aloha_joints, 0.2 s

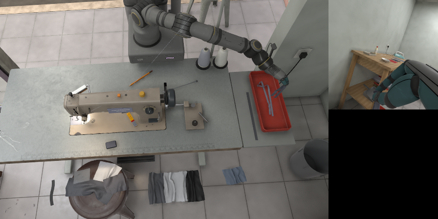R joints -38 64 46 65 52 -37 -48, 426 611 946, 20 62 -76, 88 23 42, 0, tips 13 31 105, 14 44 105, 5 37 57. Torso joints 518. Base. Camera 989 66 1942, -43 0 -91, 5 100 -2
[-0.663, 1.111, 0.794, 1.131, 0.901, -0.642, -0.843, 0.00, 0.013, 0.031, 0.105, 0.014, 0.044, 0.105, 0.005, 0.037, 0.057, 0.518, 0.000, 0.000, 0.000]

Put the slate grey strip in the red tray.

[-0.667, 1.133, 0.786, 1.129, 0.866, -0.644, -0.810, 0.00, 0.013, 0.037, 0.103, 0.015, 0.039, 0.104, 0.005, 0.037, 0.057, 0.518, 0.000, 0.000, 0.000]
